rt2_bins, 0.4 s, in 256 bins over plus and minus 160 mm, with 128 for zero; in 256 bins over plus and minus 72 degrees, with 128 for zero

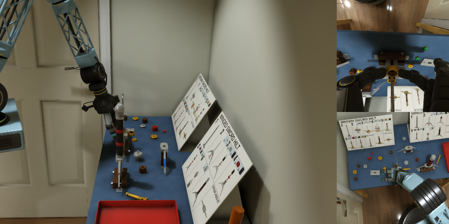R 566 45 108, 31 -8 -95, 38 93 4, 28, tips 0 -28 158, 30 110 169, 0 23 160, -30 110 168. Camera 113 -1361 791, 42 82 -37, 90 -44 4

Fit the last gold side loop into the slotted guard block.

0 128 128 122 128 128 128 234 128 128 128 128 128 128 128 128 128 128 128 128
